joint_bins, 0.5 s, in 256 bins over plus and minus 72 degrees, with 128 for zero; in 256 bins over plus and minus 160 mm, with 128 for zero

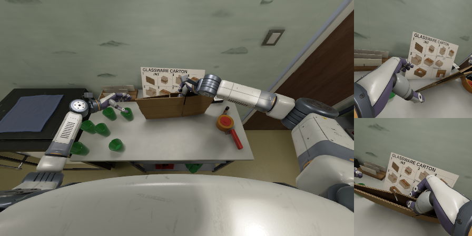R joints 65 37 -79 105 38 -49 82, 581 -10 261, 3 50 -87, 99 8 8, 0, tips 16 30 124, 23 43 123, 5 45 124, -13 46 121, -28 49 109. L joints 10 41 -4 86 94 -54 5, 562 288 198, 2 -83 -56, -100 -2 0, 89, tips 15 6 124, 21 -99 125, 4 -99 125, -12 -99 122, -28 -99 105. Torso joints 878. Base. Head 0 57. Camera 120 0 736, 54 0 -84, 0 -100 0

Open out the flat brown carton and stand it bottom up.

133 126 126 121 140 129 122 0 129 128 128 128 128 128 128 128 128 128 128 128 128 128 128 128 128 128 127 128 128 128 237 128 128 128 128 128 128 128 128 128 128 128 128 128 128 128 128 128 128 128 128 128
